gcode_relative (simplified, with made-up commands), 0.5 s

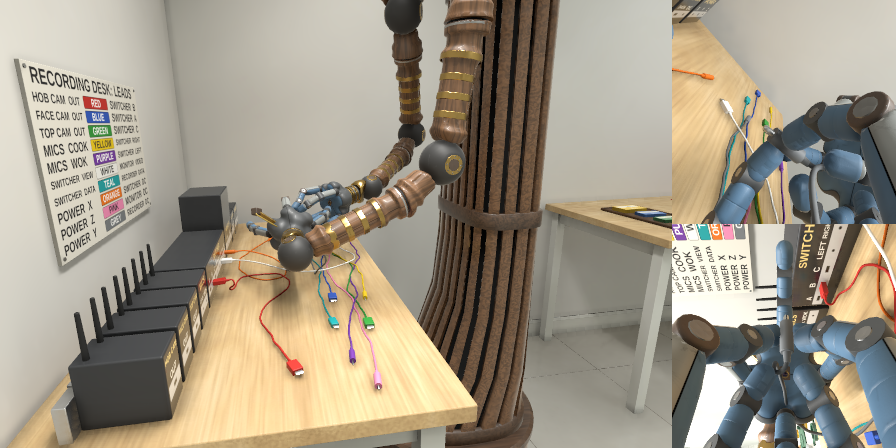R 473 15 172, 86 48 -16, -44 57 -69, 31, tips 0 -25 178, 25 0 178, 0 26 179, -25 1 178. L 507 20 165, 1 -100 7, 14 7 99, 6, tips 0 12 162, 115 0 177, 1 -14 163, -116 0 177. Base. Camera 535 1170 436, -14 -96 -25, -99 15 -3

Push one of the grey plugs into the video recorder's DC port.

T1 G91 G1 X17.1 Y8.7 Z-3.4 A0.1 B0.0 C-0.3 S31.0
T2 G91 G1 X0.1 Y0.3 Z0.0 A0.0 B0.0 C0.0 S0.0
